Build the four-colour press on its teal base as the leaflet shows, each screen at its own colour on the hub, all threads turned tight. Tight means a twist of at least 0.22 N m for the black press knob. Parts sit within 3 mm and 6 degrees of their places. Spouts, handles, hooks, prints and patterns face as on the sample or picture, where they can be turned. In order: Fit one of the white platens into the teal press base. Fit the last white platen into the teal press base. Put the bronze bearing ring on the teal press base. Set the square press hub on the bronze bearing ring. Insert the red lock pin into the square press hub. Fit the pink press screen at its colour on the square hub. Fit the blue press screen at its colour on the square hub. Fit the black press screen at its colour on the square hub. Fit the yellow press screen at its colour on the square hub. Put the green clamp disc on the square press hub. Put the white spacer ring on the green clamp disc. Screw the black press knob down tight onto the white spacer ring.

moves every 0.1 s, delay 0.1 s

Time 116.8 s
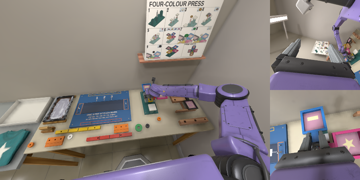C549 R530649381493579561599500512028e598571307 L434521264594480528520598502094e378602202 E492549

R501486500
R505481499
R512481499499500500522
R526482498
R540486498498500500500
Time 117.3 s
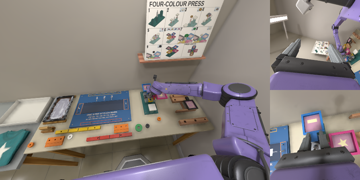C549 R532643381493579561599500512045e601568305 L434521264594480528520598502094e378602202 E492549

R553494497498500500500
R560501496
R563507496498500499500
R564509496497500499500
R564510496
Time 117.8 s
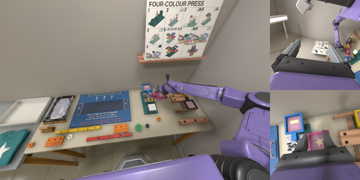C549 R556641379493580559599500512050e615567293 L434521264594480528520598502094e378602202 E492549

R564509496497500500500
R564510496497500500500
R564511496
R564512496498500500500
R564512496498500499500
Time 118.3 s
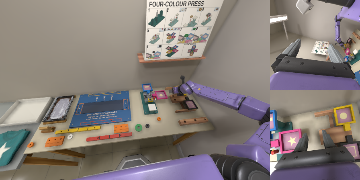C549 R585646377493583556599500512050e624569279 L434521264594480528520598502094e378602202 E492549

R563512496497500499500
R561513496
R557514496498501500500
R550513497498501500500
R537509498
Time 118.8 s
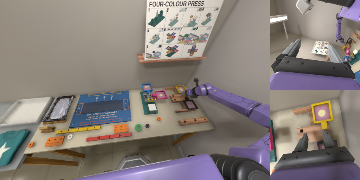C549 R612652376493585553599500512050e628571271 L434521264594480528520598502094e378602202 E492549

R523506499
R511503499
hold
hold
hold
R500504501499500500487
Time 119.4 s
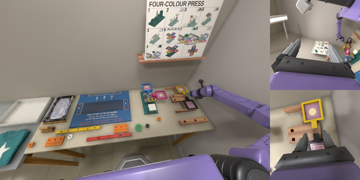C549 R620654375494585552599500512050e628571271 L434521264594480528520598502094e378602202 E492549

R500508501
R500516500
R500521500
R500524499
R500521500
